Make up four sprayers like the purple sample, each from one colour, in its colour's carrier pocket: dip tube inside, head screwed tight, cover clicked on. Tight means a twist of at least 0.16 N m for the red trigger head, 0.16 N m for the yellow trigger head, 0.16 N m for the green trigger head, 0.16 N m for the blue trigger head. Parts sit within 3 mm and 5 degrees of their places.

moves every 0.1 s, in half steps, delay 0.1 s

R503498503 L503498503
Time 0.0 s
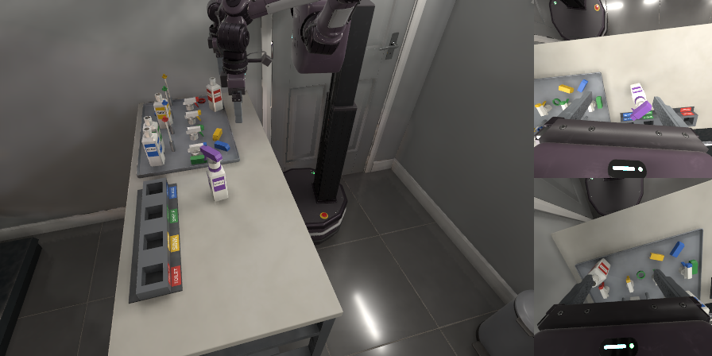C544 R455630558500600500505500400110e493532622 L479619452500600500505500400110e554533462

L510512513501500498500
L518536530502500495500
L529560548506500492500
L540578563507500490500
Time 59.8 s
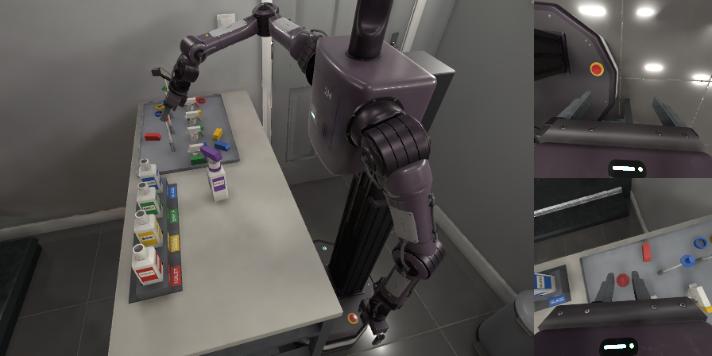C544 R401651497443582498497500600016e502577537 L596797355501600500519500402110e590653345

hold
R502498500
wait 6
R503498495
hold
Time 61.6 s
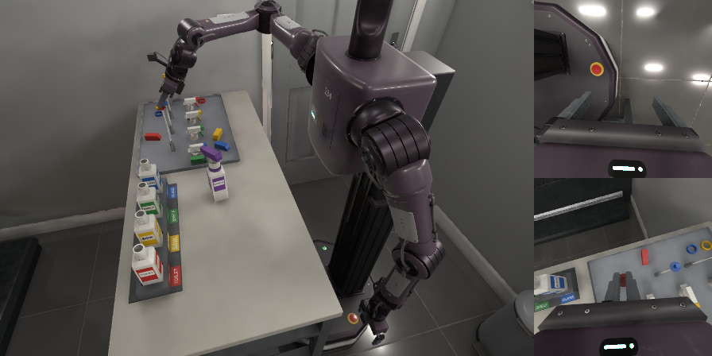C544 R402633494443582497496500600010e502573536 L596797355501600500519500402110e590653345

R514434400502490500500
R517442385502488500500
R520448380500484500500
R520450380500482500500
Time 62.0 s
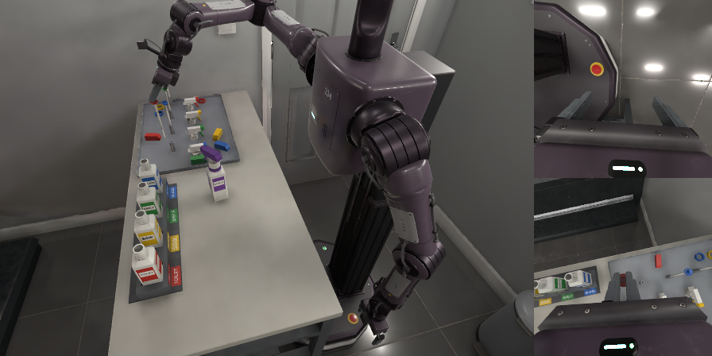C544 R404621475443582494489500599010e496565530 L596797355501600500519500402110e590653345

R520450380500480500500e463454441
R519450378500478500500e466454438
R521452375498476500500e468462436
R521460375498474500500e471468433
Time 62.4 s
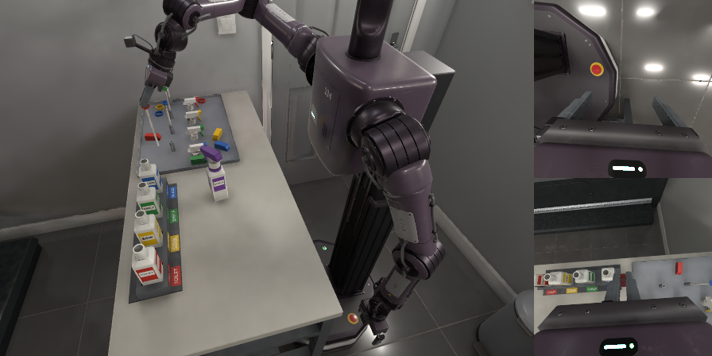C544 R407610448445582486474499597010e488556518 L596797355501600500519500402110e590653345

R522466373500474500500
R522470373500474500500
R522476371500474500500
R522482371498474500500
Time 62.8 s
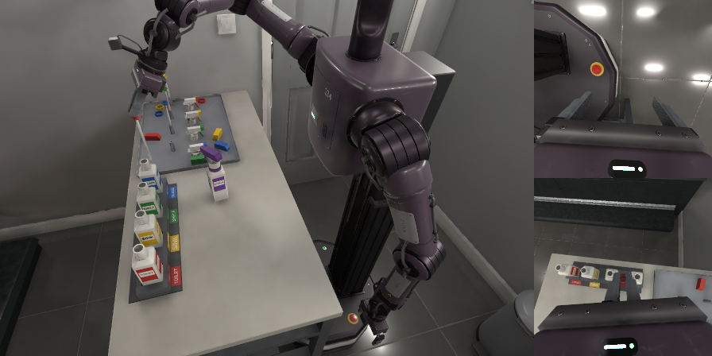C544 R411602419449582475455499589010e481549502 L596797355501600501519500402110e590653345

R522488371498476500500e484486411
R522494373500478500500e489488404
R522496373498482500500e492494399
R522498373498484500500
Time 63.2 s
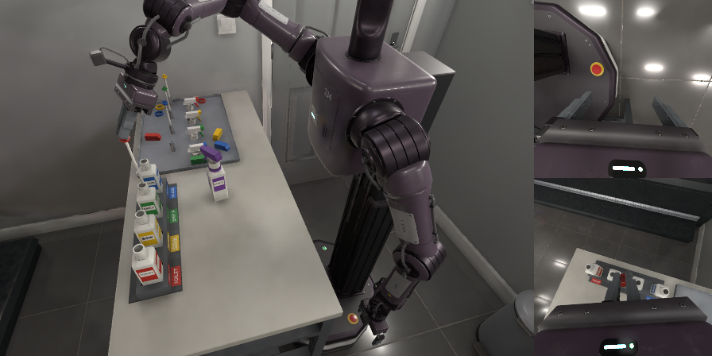C544 R415600390455583466439500580010e477546481 L596797355501600501519500402110e590653345

R521500375500486502500
R520502382500488502500
R518512397498490500500
R513520421498494500500
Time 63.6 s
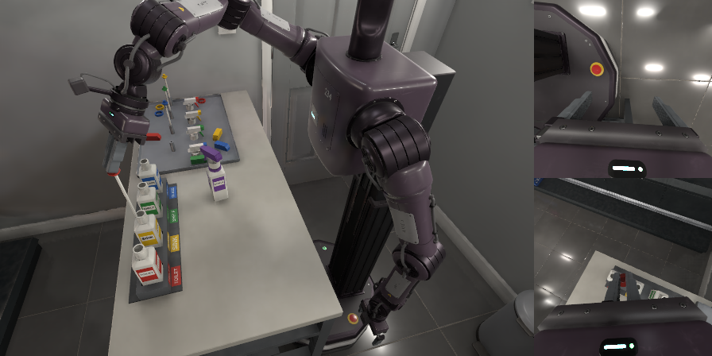C544 R419600361459583462431499572010e478547456 L596797355501600501519500402110e590653345

R508532459
R503534489499498502500
R502522501
hold
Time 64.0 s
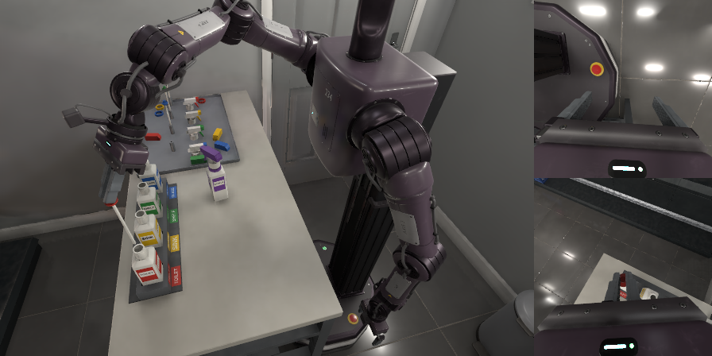C544 R421607349460582460429499570010e479552446 L596797355501600501519500402110e590653345

hold
hold
hold
hold
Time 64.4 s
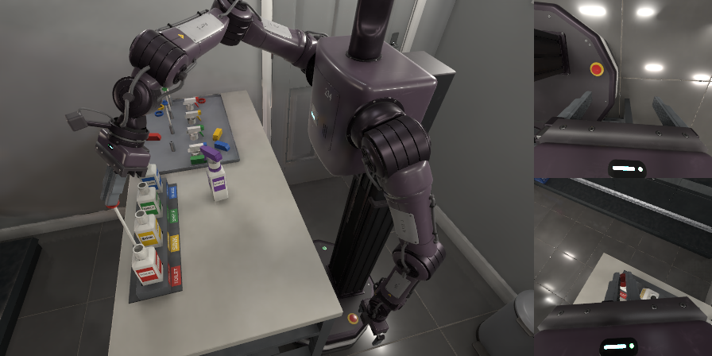C544 R421608349460582460429499570010e478552446 L596797355501600501519500402110e590653345

R500498508
R500498510
hold
hold
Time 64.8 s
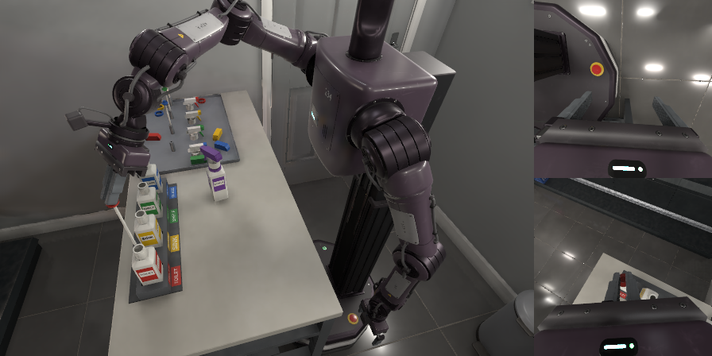C544 R420608350460582460429499570010e478552447 L596797355501600501519500402110e590653345

R502500501
R502506501500500498500
R503516503
R503526503498500499500
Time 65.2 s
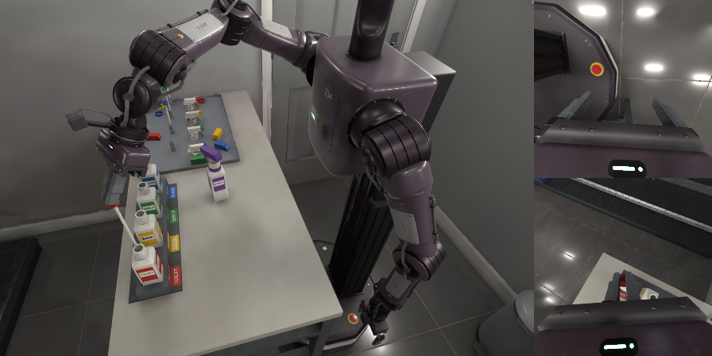C544 R421609350460583460429500570010e478552447 L596797355501600501519500402110e590653345

R503538503
R501554504
R503570503
R503584503
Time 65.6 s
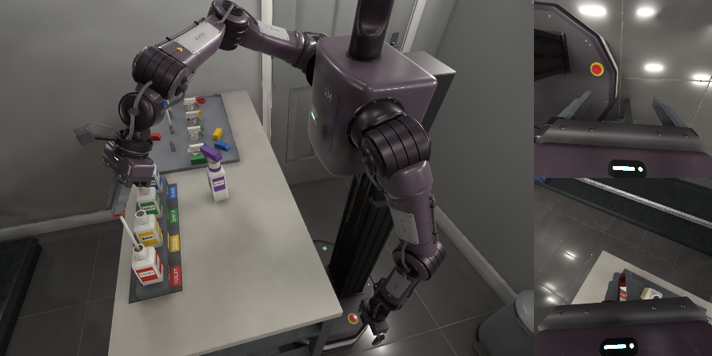C544 R421620350461582459429501570010e474558448 L596797355501600501519500402110e590653345

R502590501
R500582502
R501570504
R503556503
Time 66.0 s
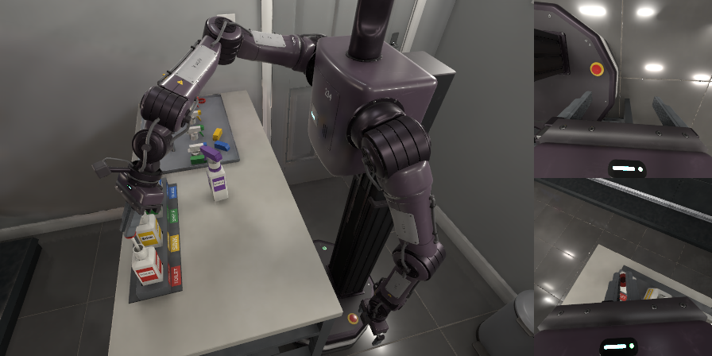C544 R421637350461583459429501570010e472566448 L596797355501600501519500402110e590653345

R503542503
R503528503
R503518503e500508492
R503512503e502502491
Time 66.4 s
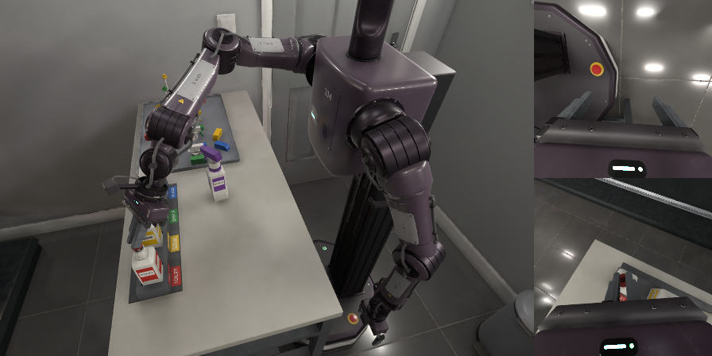C544 R421647350461582459429501570010e471571448 L596797355501600501519500402110e590653345

R502506501
hold
R501500504
hold
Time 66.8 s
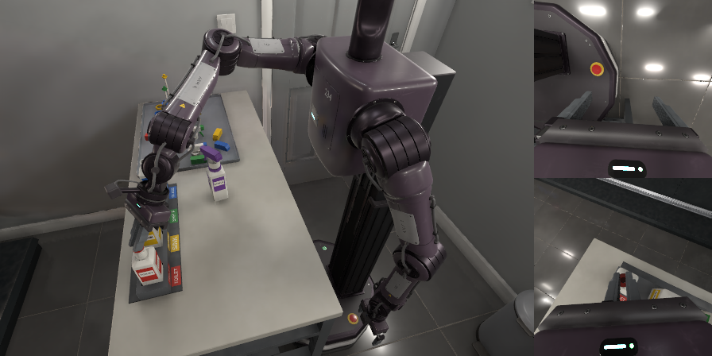C544 R421649350461582459429501570010e471571447 L596797355501600501519500402110e590653345

hold
hold
R499498502
hold
hold
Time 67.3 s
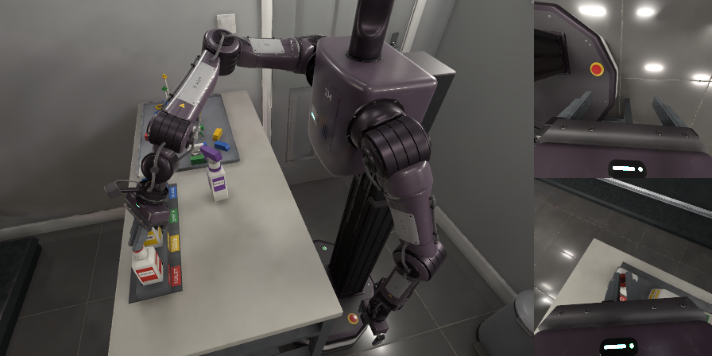C544 R420649350461582459429501570010e471571447 L596797355501600501519500402110e590653345

hold
hold
hold
R502498501
hold
hold
hold
R503498503500500500518
hold
hold
R500498502
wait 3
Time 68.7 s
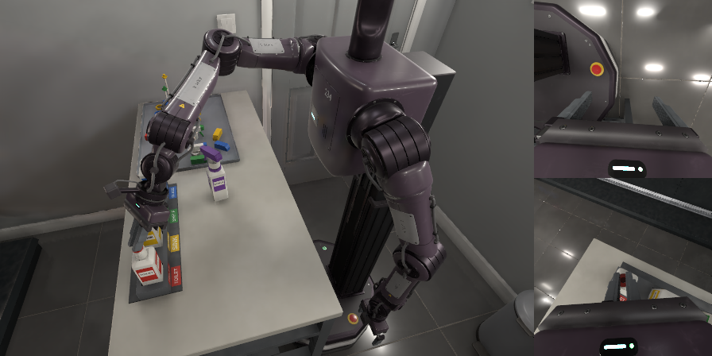C544 R420649350461583459429501570010e471572447 L596797355501600501519500402110e590653345

hold
hold
hold
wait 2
R501472506500502502500
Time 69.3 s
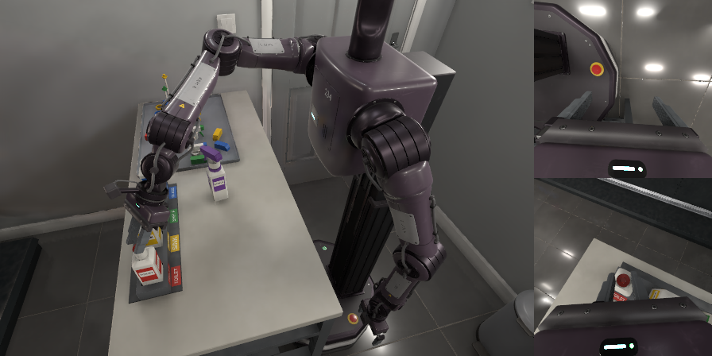C544 R420649350461583459429501570028e471572447 L596797355501600501519500402110e590653345

R501448512502502501508
R496446534502502501500
R492454560500506500500
R484468595498510500500
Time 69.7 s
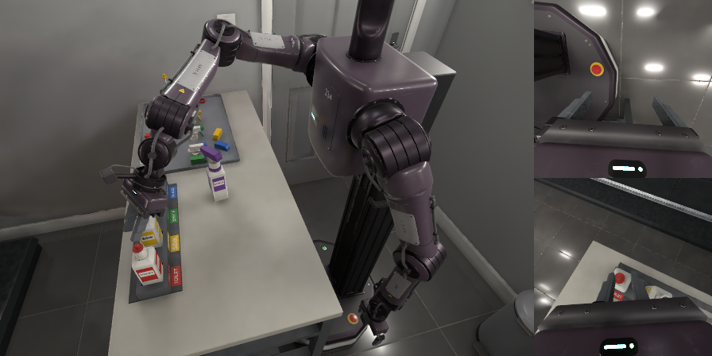C544 R420640355459583461430499571028e471567450 L596797355501600501519500402110e590653345

R482486618500510500500
R478496629500512500500
R478498629500514498500e500490601
R480500628500518498500e507490597
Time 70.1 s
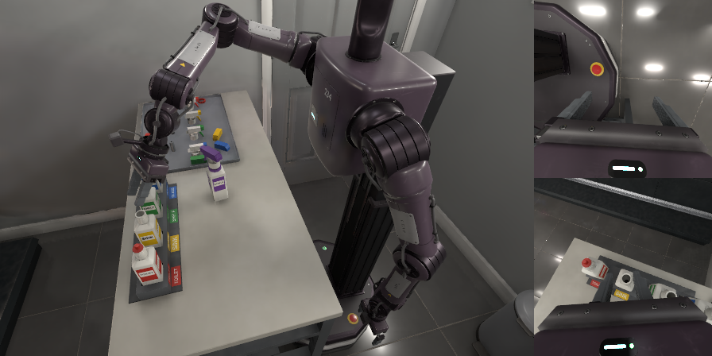C544 R415637381456582464437500577036e469563472 L596797355501600500519500402110e590653345

R482500628502520500500
R480500628502522500500
R479502631500524500500
R479502631500524500500
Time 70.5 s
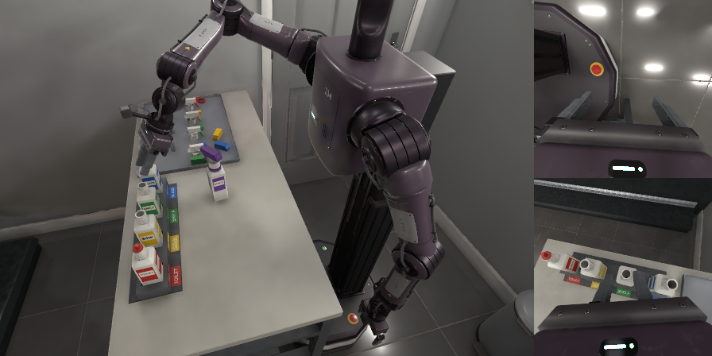C544 R411637409451583472450500587036e472561493 L596797355501600501519500402110e590653345

R479500631500526500500e533504574
R478498629500528500500e535504568
R480498628500528500500e536510563
R481500630502528500500e537512559
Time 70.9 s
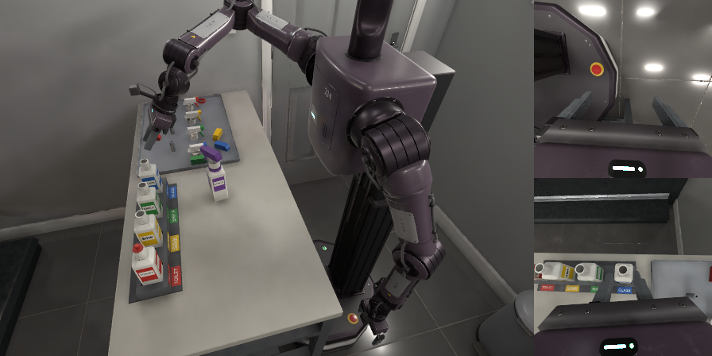C544 R406637439446582482469501595036e480563511 L596797355501600500519500402110e590653345

R481500630502528500500e538514554
R480500628500528500500e539516550
R480500628500526500500e541518548
R480500628500522500500e540520544
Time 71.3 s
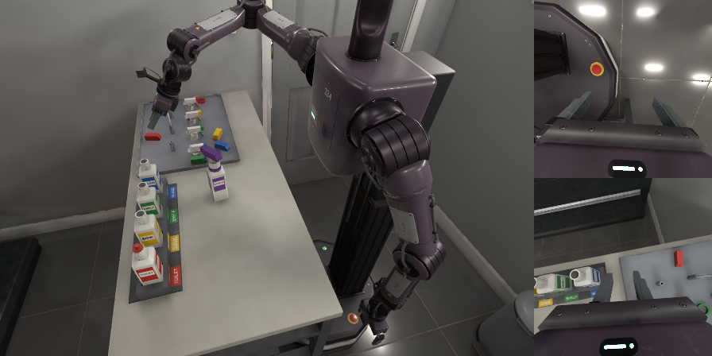C544 R401638471444583495492501600036e492567527 L596797355501600500519500402110e590653345

R480500628502520500500e538520538
R482500628502520501500e535520533
R482498626500518502500e531518527
R482498626500514500500
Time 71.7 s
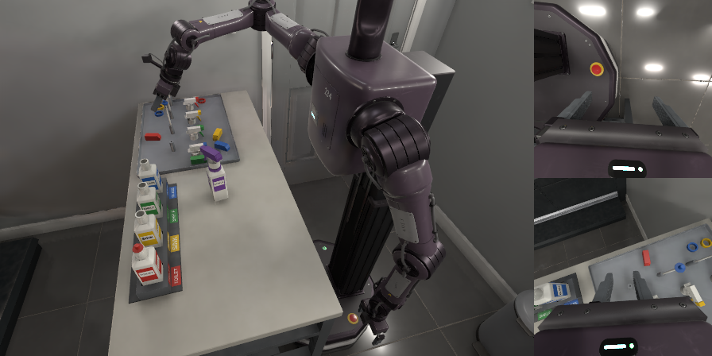C544 R398638497444582503505500600036e498571533 L596797355501600500519500402110e590653345

R483502622500512500500
R484508609500510500500
R487516592502508500500
R492524560502506501500
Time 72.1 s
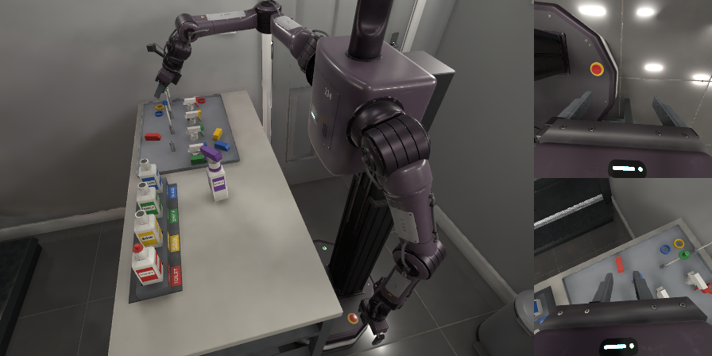C544 R394641526445583508514500599036e504575538 L596797355501600500519500402110e590653345

R497528530500504502500
R502518510
hold
hold
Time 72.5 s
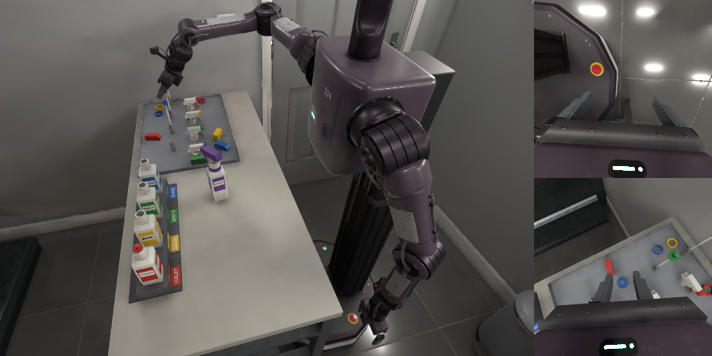C544 R393645530444583509516500599036e504577538 L596797355501600500519500402110e590653345

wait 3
R501498496
R502496493
hold
hold
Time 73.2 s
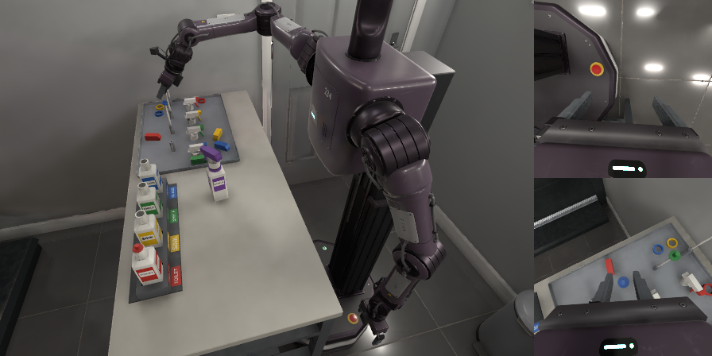C544 R393645529444583509516500599036e504577538 L596797355501600500519500402110e590653345

hold
R503510497
R505520497
R504524499
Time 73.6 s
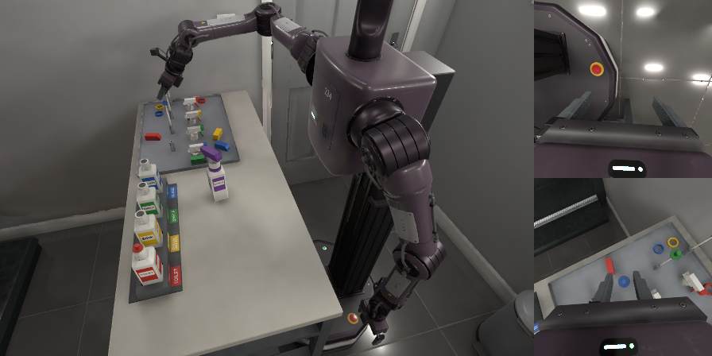C544 R393647529444583509516500599036e504577538 L596797355501600500519500402110e590653345

R504522499502500500464
R503516497
R501506496
hold
